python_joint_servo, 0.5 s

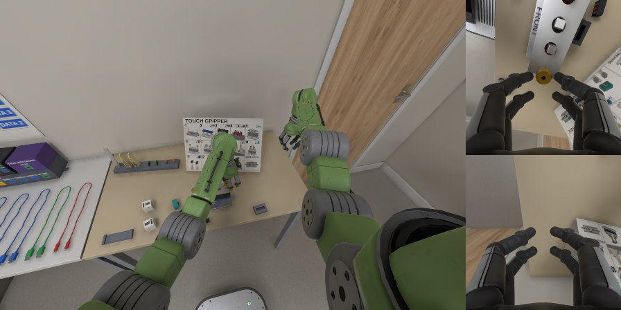R joints 21 58 28 4 145 109 34, 663 -422 200, 1 -1 -100, -1 100 -1, 22, tips 18 -19 146, 18 19 147, -18 19 146, -18 -19 146. L joints -30 29 27 49 48 -126 -88, 560 -101 133, 2 -8 -100, 96 29 0, 32, tips 18 24 147, 18 -24 146, -18 -23 146, -18 23 146. Torso joints 817. Base. Camera 113 -19 813, 66 -14 -74, -21 -98 0
right.servo_j([0.366, 1.012, 0.492, 0.074, 2.525, 1.905, 0.585])
right.gripper.move(0.022)
right.move_thumb(0.018, -0.019, 0.146)
right.move_index(0.018, 0.019, 0.147)
right.move_middle(-0.018, 0.019, 0.146)
right.move_ring(-0.018, -0.019, 0.146)
left.servo_j([-0.531, 0.505, 0.465, 0.863, 0.840, -2.205, -1.528])
left.gripper.move(0.032)
left.move_thumb(0.018, 0.024, 0.147)
left.move_index(0.018, -0.024, 0.146)
left.move_middle(-0.018, -0.023, 0.146)
left.move_ring(-0.018, 0.023, 0.146)
torso.move(0.817)
base.move(0.000, 0.000, 0.000)

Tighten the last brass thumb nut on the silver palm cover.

right.servo_j([0.366, 1.013, 0.490, 0.074, 2.525, 1.905, 0.586])
left.servo_j([-0.543, 0.455, 0.603, 0.741, 0.692, -2.124, -0.429])
